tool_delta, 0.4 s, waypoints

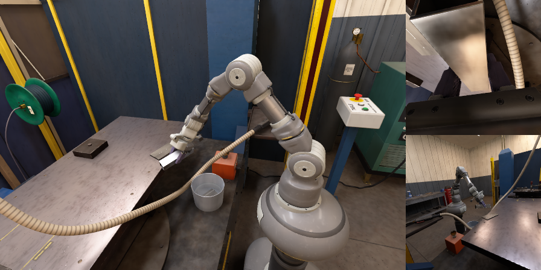R -172 622 831, -49 87 4, 59 36 -72, 44. Camera 983, -3 52 86, 100 6 0

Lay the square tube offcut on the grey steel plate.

R524351524460479500490
